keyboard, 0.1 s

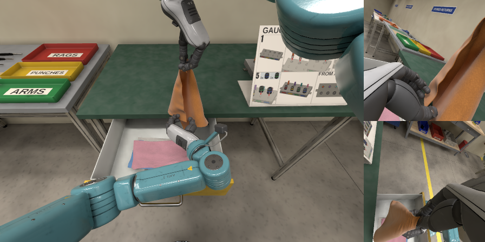R 7 202 369, -22 96 20, 70 29 -65, 0, tips 14 45 124, 22 52 126, 4 45 122. L 6 394 355, 16 32 93, 99 0 -17, 28, tips 15 -25 125, 21 -68 125, 4 -68 125. Base. Head 0 49. Camera 1310, 0 75 66, 100 0 0

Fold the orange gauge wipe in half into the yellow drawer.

-
